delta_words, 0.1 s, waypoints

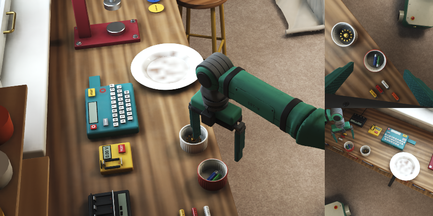R 92 1084 993, 4 100 5, 77 0 -64, 128. Camera 2049, -4 69 73, 100 5 0

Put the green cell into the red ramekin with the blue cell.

done
